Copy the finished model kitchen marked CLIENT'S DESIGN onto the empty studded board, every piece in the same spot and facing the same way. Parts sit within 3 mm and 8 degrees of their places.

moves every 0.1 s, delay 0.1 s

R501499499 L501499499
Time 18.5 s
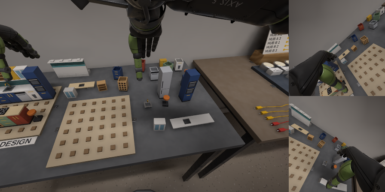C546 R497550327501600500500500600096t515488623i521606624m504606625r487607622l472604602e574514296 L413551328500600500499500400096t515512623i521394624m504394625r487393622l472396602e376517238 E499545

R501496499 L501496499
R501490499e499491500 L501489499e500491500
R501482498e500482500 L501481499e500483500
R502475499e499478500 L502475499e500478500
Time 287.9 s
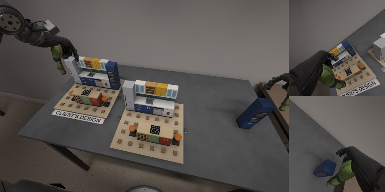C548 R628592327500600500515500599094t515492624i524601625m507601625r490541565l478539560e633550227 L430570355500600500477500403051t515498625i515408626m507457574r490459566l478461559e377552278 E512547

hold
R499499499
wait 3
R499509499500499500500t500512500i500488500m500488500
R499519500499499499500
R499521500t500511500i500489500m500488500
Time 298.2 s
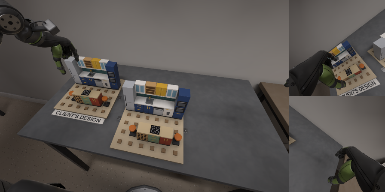C548 R619570311500600500522500597075t515502625i524591626m507591625r490540566l479540559e634548217 L430570355500600500477500403051t515498625i515408626m507457574r490459566l478461559e377552278 E512547

done
